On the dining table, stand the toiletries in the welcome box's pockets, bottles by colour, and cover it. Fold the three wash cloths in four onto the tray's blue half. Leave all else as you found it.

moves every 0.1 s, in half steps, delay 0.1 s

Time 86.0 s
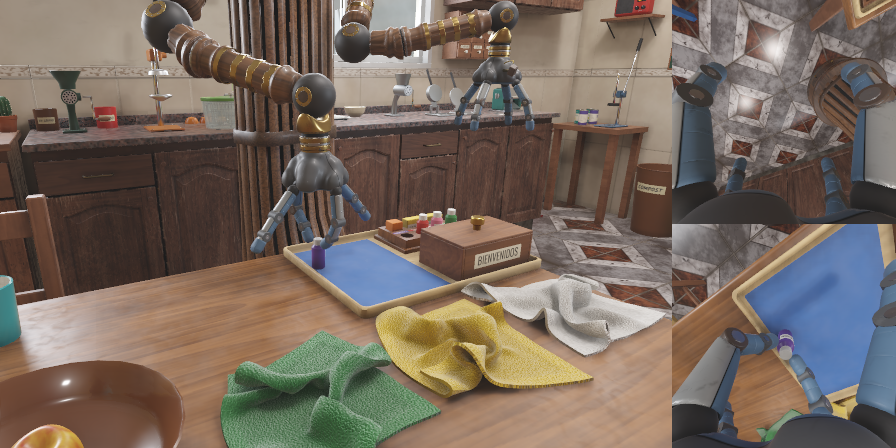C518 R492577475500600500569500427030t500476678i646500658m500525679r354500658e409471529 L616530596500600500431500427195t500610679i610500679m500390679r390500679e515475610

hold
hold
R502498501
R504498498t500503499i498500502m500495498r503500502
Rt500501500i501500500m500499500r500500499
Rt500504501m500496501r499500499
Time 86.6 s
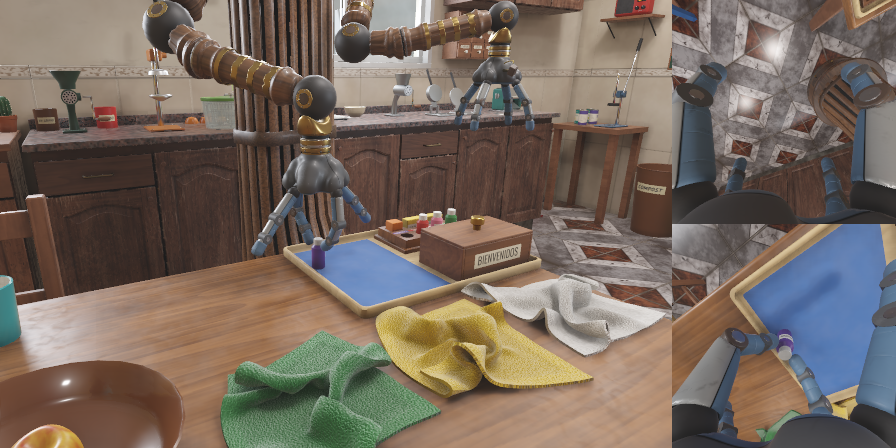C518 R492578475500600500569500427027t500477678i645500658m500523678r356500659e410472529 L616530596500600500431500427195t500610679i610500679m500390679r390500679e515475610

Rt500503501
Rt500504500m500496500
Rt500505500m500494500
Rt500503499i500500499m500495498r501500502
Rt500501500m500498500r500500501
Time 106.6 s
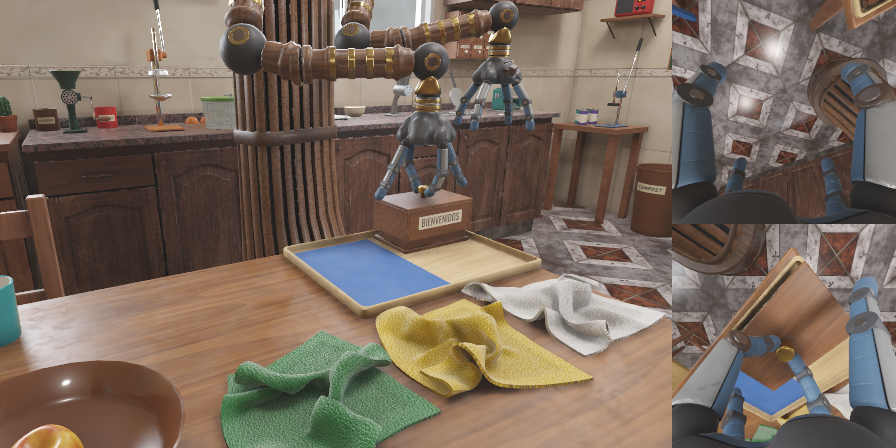C518 R553561518500600501549500413021t500480678i624500674m500520678r376500674e450483530 L616530596500600500431500427195t500610679i610500679m500390679r390500679e514475610

hold
R501496503500502500500m499477486
R501500503
R501504503
R500504504
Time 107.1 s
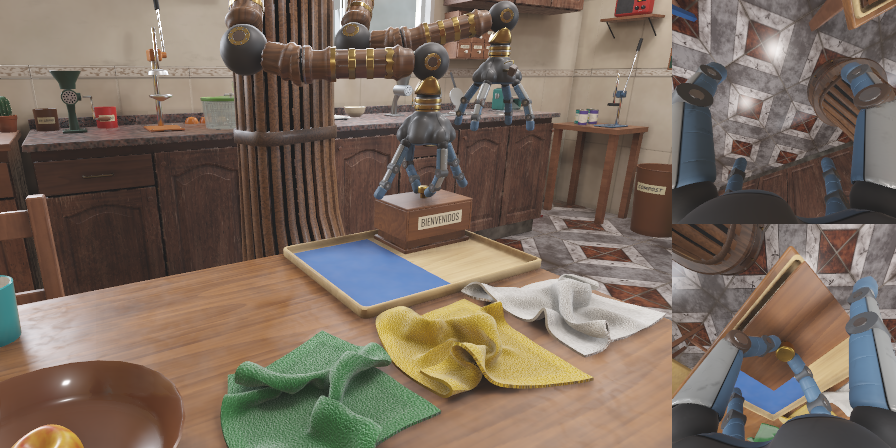C518 R553562518500600500547500412021t500480678i624500674m500520678r376500674e450483530 L616530596500600500431500427195t500610679i610500679m500390679r390500679e514475610

R500502504
R499502502
R499502502
R501504503
R501504503
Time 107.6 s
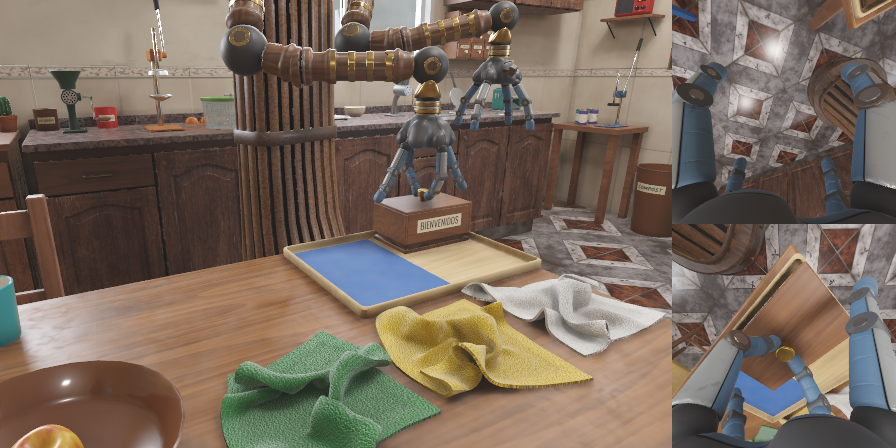C518 R553563518500600500547500412021t500480678i624500674m500520678r376500674e450484531 L616530596500600500431500427195t500610679i610500679m500390679r390500679e514475610

R501502503
R498502503
R498504503
R499504502
R501502503
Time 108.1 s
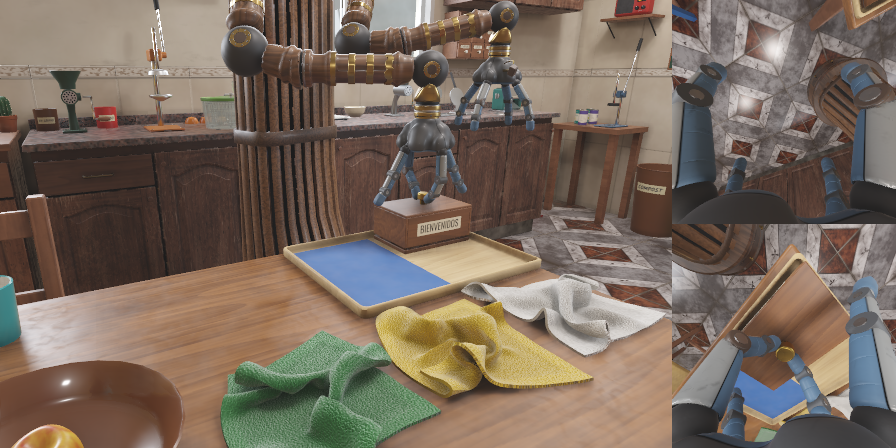C518 R553565518500600500547500412021t500480678i624500674m500520678r376500674e450484531 L616530596500600500431500427195t500610679i610500679m500390679r390500679e514475610

R501502503
R501502503
R499504502
R498508503
R501496503
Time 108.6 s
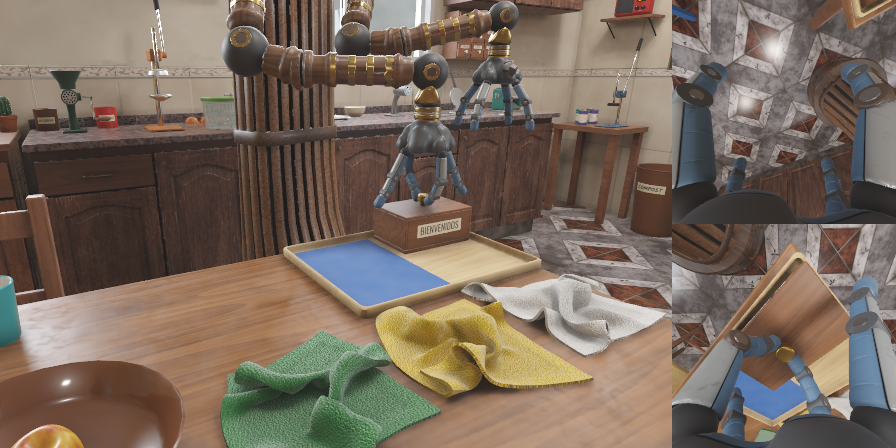C518 R553566518500600500547500412020t500480678i624500674m500520678r376500674e450484532 L616530596500600500431500427195t500610679i610500679m500390679r390500679e514475610

R501496503
hold
hold
hold
hold
Rt500511494i504500498m499484491r497500498
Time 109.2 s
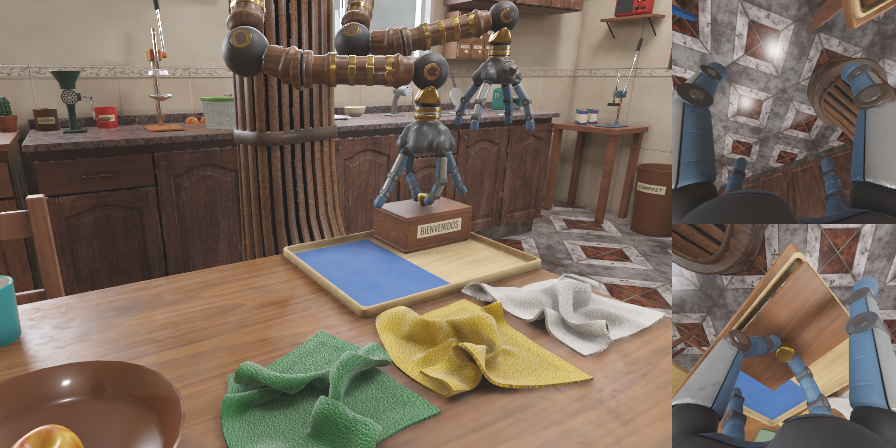C518 R553566518500600500547500412021t500480678i624500674m500520678r376500674e450484532 L616530596500600500431500427195t500610679i610500679m500390679r390500679e514475610

Rt500503499i501500499m500496498r499500500
Rt500499500i500500499m500501500
R498500503t500499500i499500501m500501500
Rt500498499i496500503m500501499
Rt500498499i498500502m500502499
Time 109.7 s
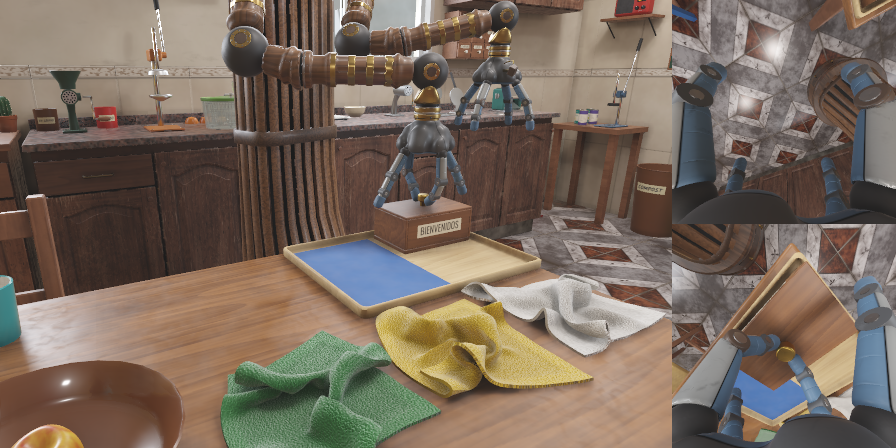C518 R553566518500600500547500412025t500478678i624500674m500522678r375500674e450484532 L616530596500600500431500427195t500610679i610500679m500390679r390500679e514475610

R501498503t500492500i509500494m500507500r491500494
Ri514500490m500509501r486500491
Rt500494501i518500487m500507501
Ri514500489m500503501r490500492
Ri510500492r491500493
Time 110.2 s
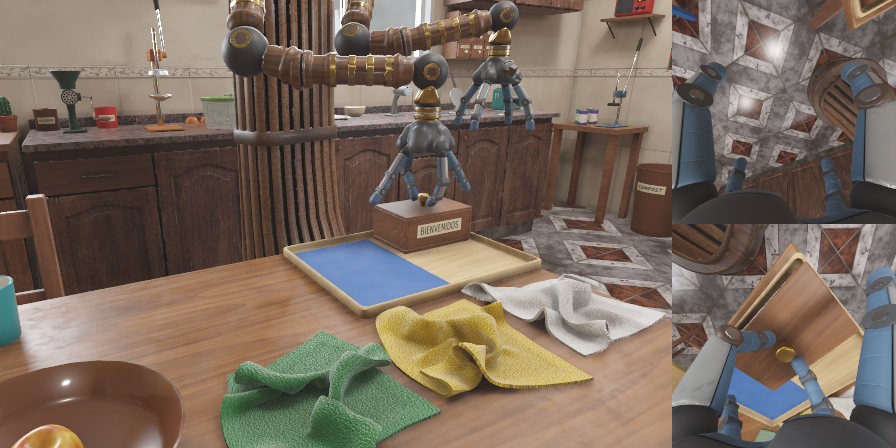C518 R553566518500600500547500412041t500470678i637500665m500531678r363500665e450484532 L616530596500600500431500427195t500610679i610500679m500390679r390500679e514475610

Ri506500495r491500493
Ri504500497r495500496
Rr497500497
hold
Ri501500499 Li501500500r499500500
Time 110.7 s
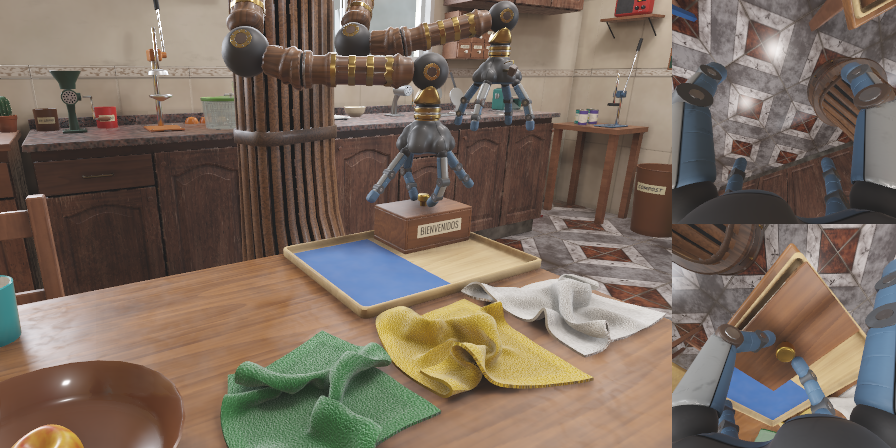C518 R553566518500600500547500412042t500470679i645500659m500531679r356500659e450484532 L616530596500600500431500427195t500610679i610500679m500390679r390500679e514475610

Li508500497r492500497
Ri502500498 Li521500490r479500490
Li524500487r470500483
Li522500486r478500486
Ri503500497 Li516500489r484500488
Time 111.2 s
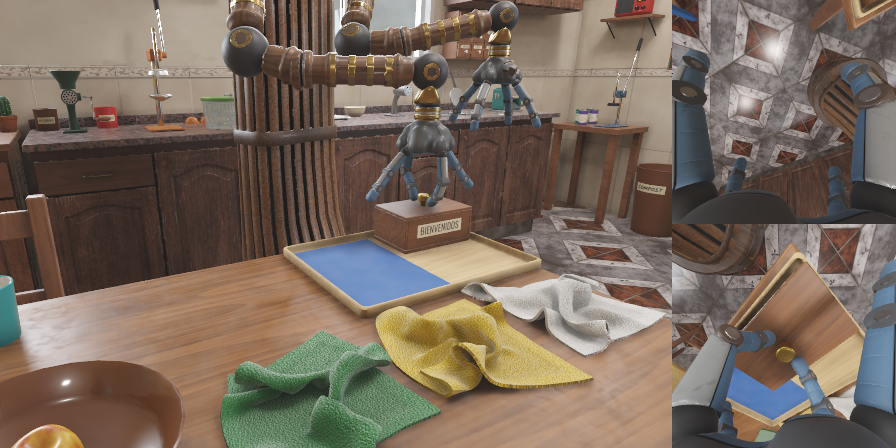C518 R553566518500600500547500412042t500470679i644500660m500531679r354500658e450484532 L616530596500600500431500427195t500610679i631500669m500390679r366500667e514475610

Li511500492r491500492
Li508500494
hold
Lt500496500m500504500r499500499
R499494502 L499500502500504500500t500491500m500510500
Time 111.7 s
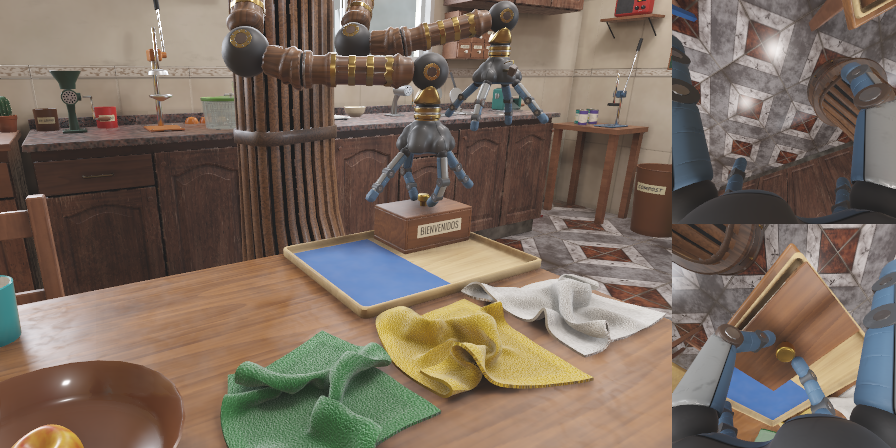C518 R553566518500600500547500412042t500470679i644500660m500531679r354500658e450484532 L616530596500600500431500427195t500610679i646500658m500390679r354500657e514475610

R499490502 L496502502500508500500t500488500m500512500
R501486503 L493502500500514500500t500490500m500511500
R500484504 L491502499500518500500t500493500m500511500
R498480503 L491504499500520500500t500495500m500511500
R499476502 L489506498500524500500t500495500m500511500e495496497
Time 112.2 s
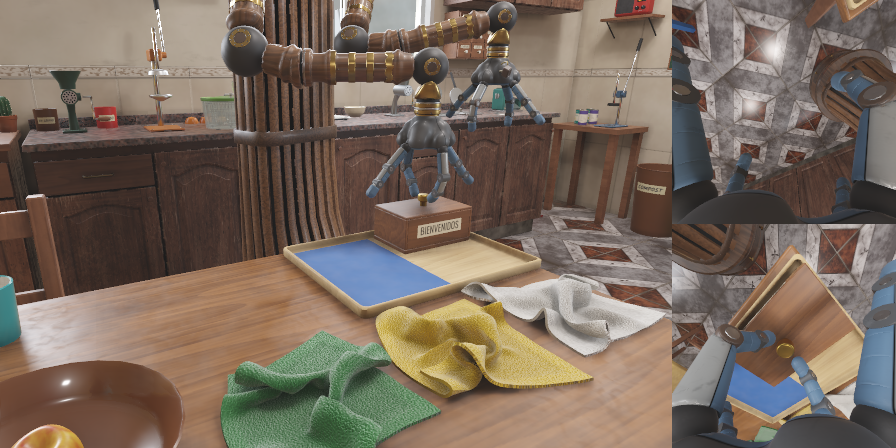C518 R553563518500600500547500412042t500470679i644500660m500531679r354500658e450484531 L615531595500600501423501436167t500595679i646500657m500407679r354500657e514477612

R501476503 L489506498499526502500t500494500m500511500e490486486
R499478502 L489504495499524502500t500493500m500511500e492496497
R499476502 L489506498500524500500t500492500m500511500e497510512
R498476503 L489506498500526500500t500492500m500512500
R495476504 L489504498498524499500t500492500m500512500
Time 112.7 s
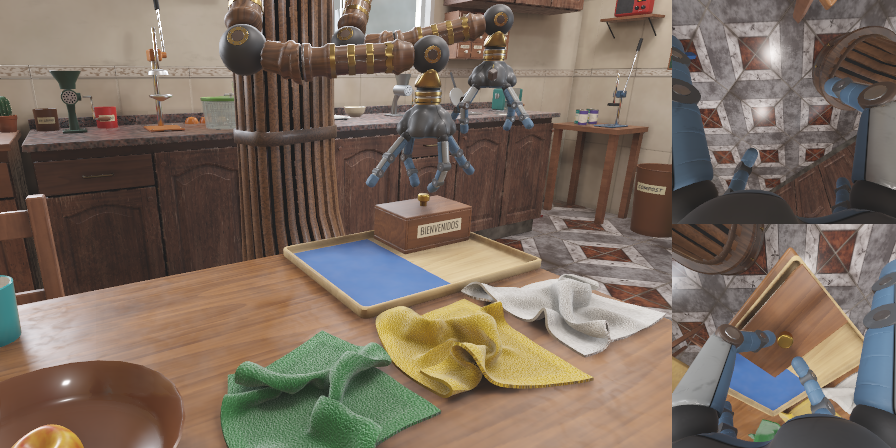C518 R553557518500600500547500412042t500470679i644500660m500531679r354500658e450483530 L612533594500600501410500456140t500584679i646500657m500424679r354500657e511477613

R493476503500498500500 L489504498500524500500t500492500m500512500
R492480502500496500500 L488506500500524500500t500492500m500512500
R491484503500492500500 L488506497499526502500t500492500m500512500
R489488502500488500500 L489506498499526502500t500491500m500512500
R487490501499484502500 L491506496500524500500t500489500m500513500
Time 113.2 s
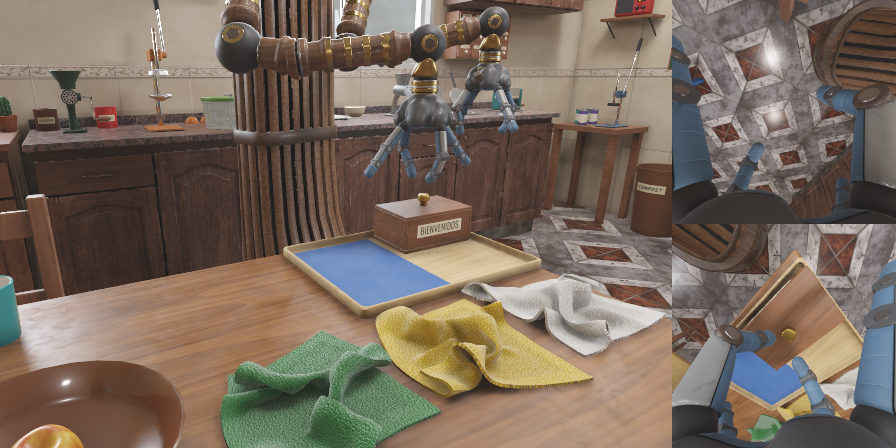C518 R551552518501600500551499414042t500470679i644500660m500531679r354500658e447483529 L609534592500600500402500480110t500572679i646500657m500442679r354500657e510481620

R489490502499482502500 L489504495500524500500t500488500m500513500
R489492502500482500500e491484480 L489504498500524500500t500488500m500513500
R487494501500484500500 L489504498497524501500t500487500m500513500
R487494501500484500500 L489506498499526502500t500487500m500513500
R487494501500482500500 L489506498500526500500t500487500m500506500
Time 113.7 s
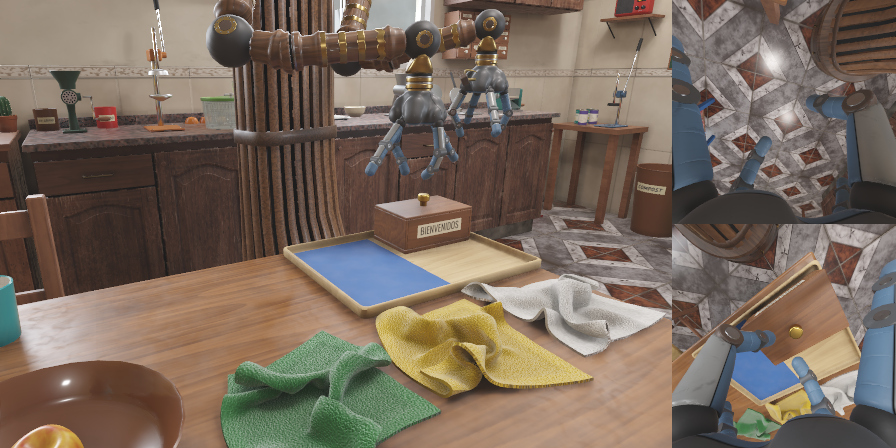C518 R548550518500600499565499424042t500470679i644500660m500531679r354500658e444479525 L606536591500600500400500504073t500553679i646500657m500460679r354500657e510484626

R487494501500482500500 L488506497500524500500t500487499m500506499
R486496503502484501500 L489504498500524500500t500487499m500504499e494498498
R486496503502484501500 L489504498499524502500t500490499m500502499e486486481
R486496500500482500500 L488504497499524502500t500494497i498500502m500512495r502500502e484484478
R487496501500482500500 L489506498500526500500t500499500i499500500m500501500r499500500e486488484
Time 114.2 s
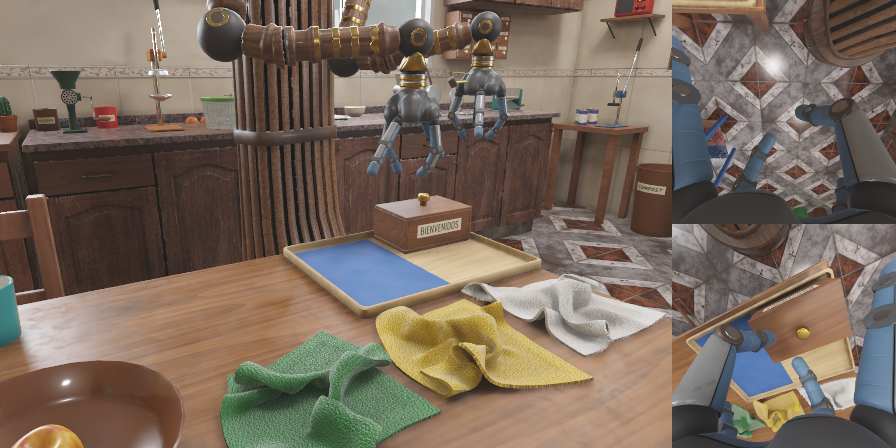C518 R544549518500600500577500436042t500470679i644500660m500531679r354500658e440476522 L603538589500600500404500528046t500534678i646500657m500468678r354500657e508485628

R487494501500484500500 L489506495500526500500t500499500m500502500r500500501e492496495
R487494501500484500500 L489506498500524500500t500490497i498500501m500511495r504500504e490494494
R488496504500482500500 L490506501500524500500t500500501i504500497m500498501r501500500e489490491
R486494503500482500500 L489504498500524500500t500500501m500501500e491494496
R486494500499484502500 L489504495500524500500t500494498i503500497m500509496r501500501e490494494
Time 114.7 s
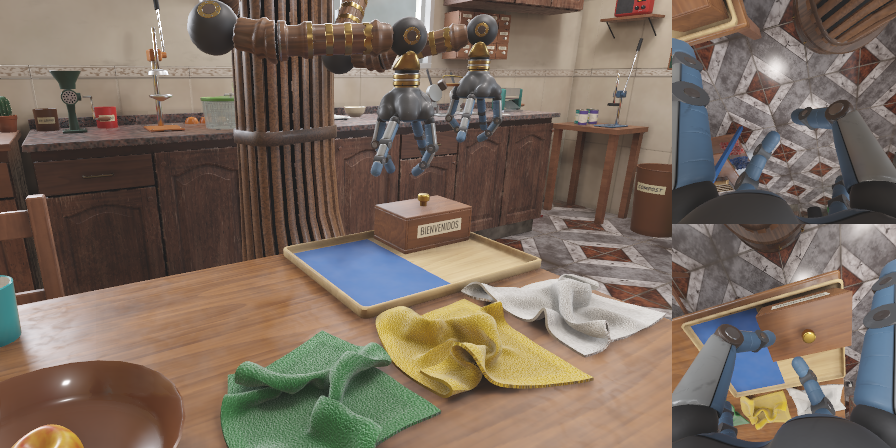C518 R541548518501600500587499450042t500470679i644500660m500531679r354500658e437473518 L600539588500600500414500550034t500529677i640500663m500476676r357500660e504483626

R487496501499484502500 L489504495500524500500t500500501i504500496m500495502r496500496e489492491
R487496501500482500500 L488506497500526500500i505500496r497500497e492494495
R487494501500482500500 L489506498500526500500i505500496r495500496e490492494
R486494503500484500500 L489504498500524500500i505500496r497500497e489490491
R486496503500484500500 L489504498500524500500r497500497e494498501
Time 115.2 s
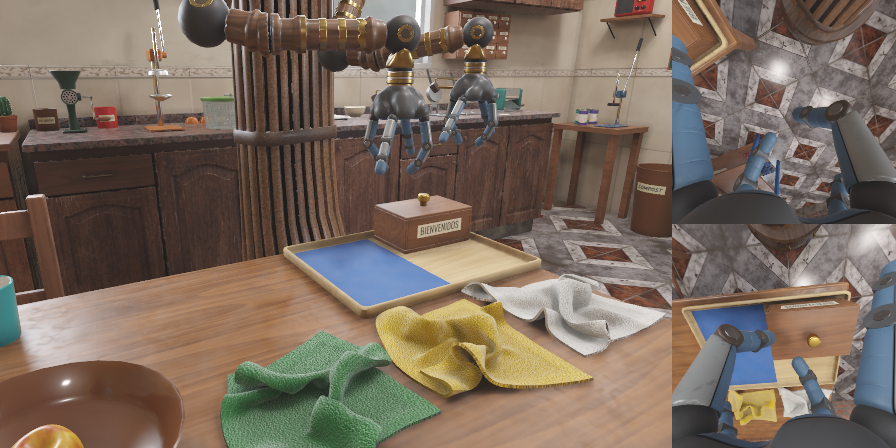C518 R537547517500600499594499465042t500470679i644500660m500531679r354500658e433469515 L597541586500600500429500570040t500530679i645500659m500470678r359500662e501481625

R487496501502482501500 L489506498500524500500r495500496e497506508
R487494501502482501500 L489506498500524500500i501500499r495500496e494498498
R487494501500484500500 L489504498500524500500i502500498e489490491
R486496503500484500500 L489504498500526500500e492494495
R486496503500482500500 L489506498500526500500e493492493
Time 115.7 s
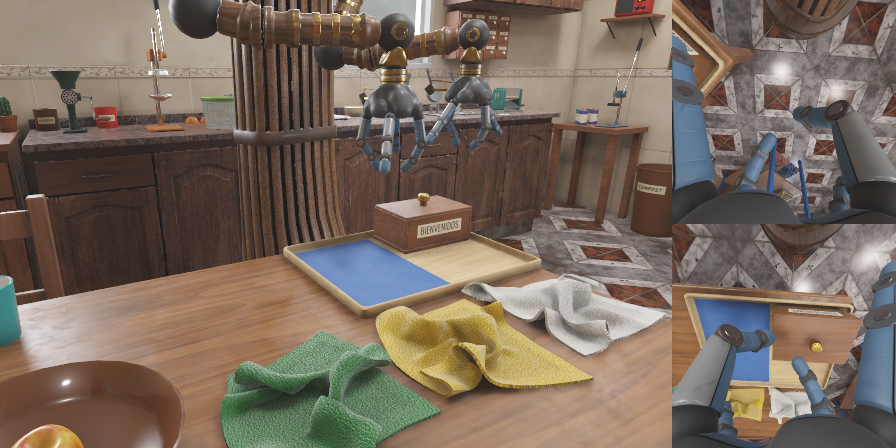C518 R533546517500600500598500483042t500470679i644500660m500531679r354500658e429464511 L594543584500600500450500586041t500531679i644500659m500470678r355500658e498480625

R487494501500482500500 L489504495500524500500r499500499e490490489
R487494501500484500500 L489504495500524500500e492494495
R487496501500484500500 L489506498500524500500e492494495
R489496502500486500500 L491504499500520500500e493490493
R491496503500488500500 L493502500500516500500i503500497e494492494
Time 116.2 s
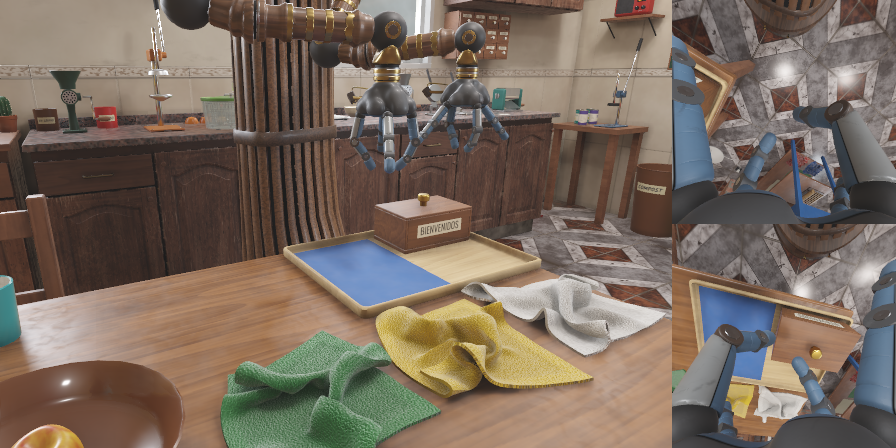C518 R530545517501600500600499498042t500470679i644500660m500531679r354500658e427461508 L591545583500600500469500595041t500531679i644500660m500470678r354500657e496478624

R493496503499492502500 L494502501499512502500
R496496502499496502500 L497502501499508502500
R499498502500498500500 L499500502
hold
hold
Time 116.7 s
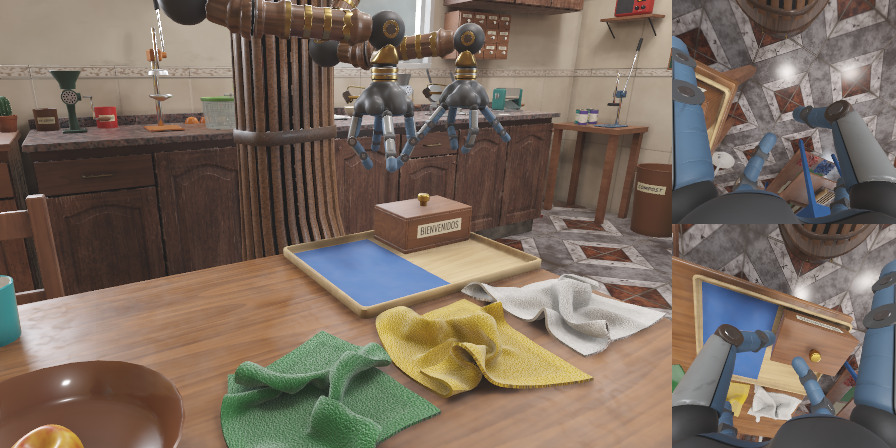C518 R529545517500600500600500503042t500470679i644500660m500531679r354500658e426459507 L590545582500600500477500597041t500531679i644500660m500470678r354500657e495478624

hold
B500497498
B500491495
B500482490
B500474485
B499467480
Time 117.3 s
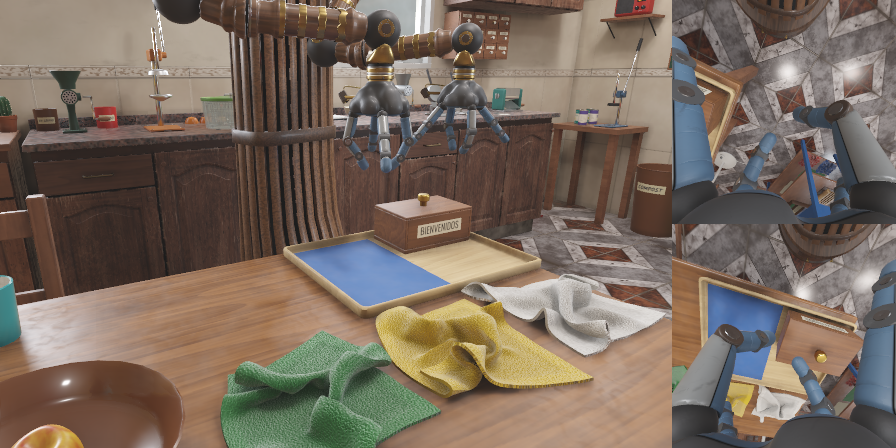C518 R525545514500600499600500501042t500470679i644500660m500531679r354500658e421459505 L587545578499600500478500598041t500531679i644500660m500470678r354500657e492478621

B499460476
B499455473
B499451471
B498449470
B498447469
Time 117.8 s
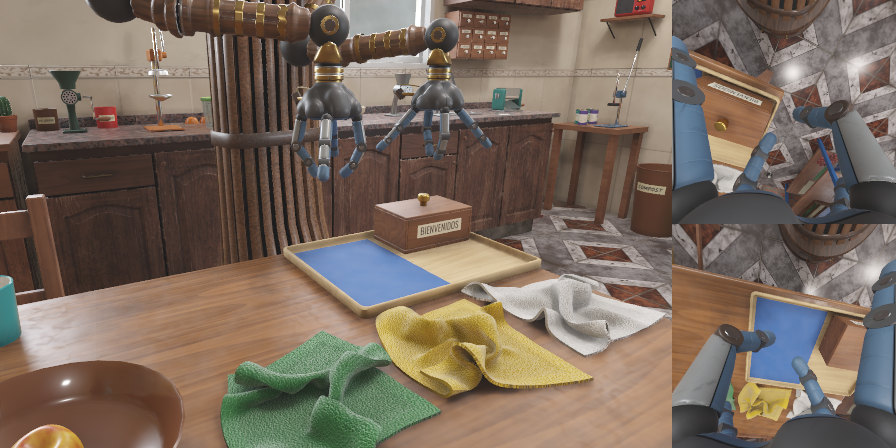C518 R495545494500600500600500492042t500470679i644500660m500531679r354500658e392459496 L563545552499600500488500599041t500531679i644500660m500470678r354500657e473478604

B498447468
B499448469
B499450470
B499454472
B499459475
